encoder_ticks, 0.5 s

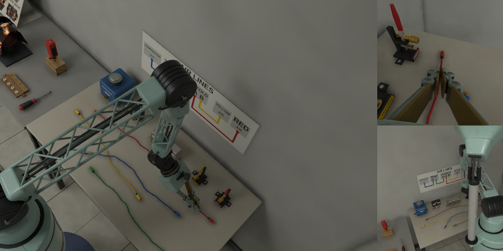R joints 12 67 120 64 -48 9, 652 -365 862, 10 -70 -71, -99 -14 0, 4. Torso joints 332. Base. Camera 46 -584 2455, 48 29 -83, 68 -72 14
2187,2810,3413,2773,1504,2151,4,332,0,0,2048

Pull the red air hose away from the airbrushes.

2187,2818,3409,2782,1505,2152,0,332,0,0,2048
